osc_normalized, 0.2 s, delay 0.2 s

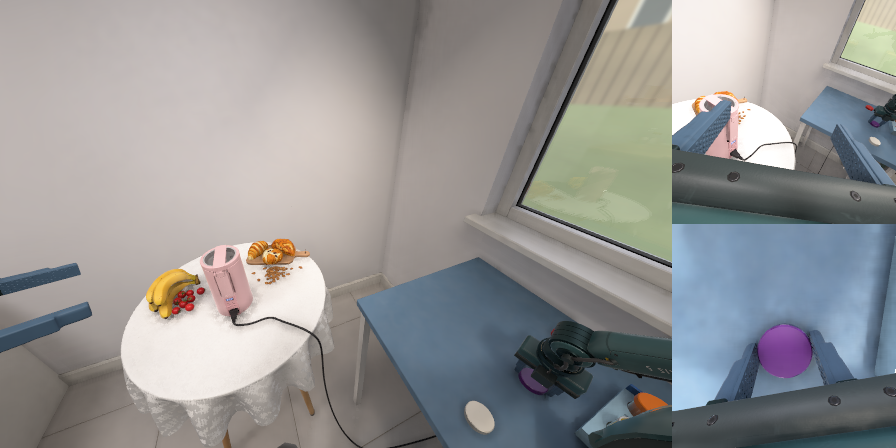R 301 -551 774, 11 -22 -97, -90 -44 0, 55. L 417 323 1135, 62 -76 -19, -78 -63 -1, 110. Base. Camera 117 -16 1388, 84 -16 -51, -18 -98 0

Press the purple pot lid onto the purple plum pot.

[-0.001, 0.000, 0.062, 0.000, 0.000, 0.000, 0.18, 0.000, 0.000, 0.000, 0.000, 0.000, 0.000, -1.00, 0.000, 0.000, 0.000]
